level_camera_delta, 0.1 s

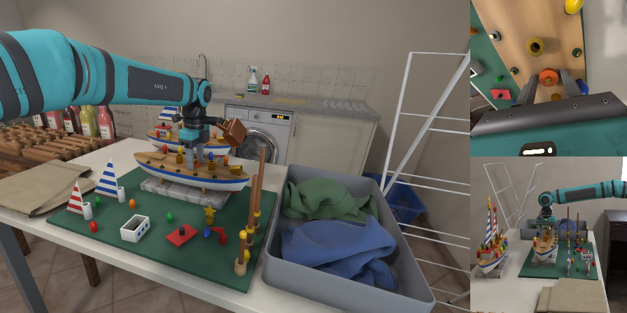R -115 317 671, 0 100 0, 38 0 92, 47. Base. Camera 443, 2 40 92, 100 -5 0

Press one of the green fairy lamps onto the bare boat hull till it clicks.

R500488499
